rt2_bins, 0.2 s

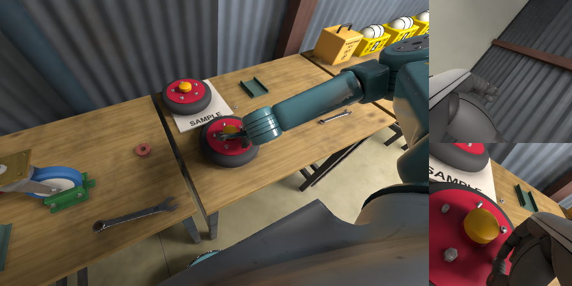R 413 -272 56, 0 0 -100, 83 -56 0, 0, tips 18 38 104, 19 55 105, 6 44 73. L 434 438 631, 100 -9 2, -8 -96 -26, 96, tips 15 12 123, 21 -106 124, 4 -106 125. Base. Head -25 54. Camera 134 -31 534, 53 -25 -81, -42 -91 0

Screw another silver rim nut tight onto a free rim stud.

0 127 128 128 127 129 45 255 130 137 123 130 120 123 128 128 126 128 128 128 128 128 128 0 128 128 128 128 128 128 128 128 128 128 128 128 128 128
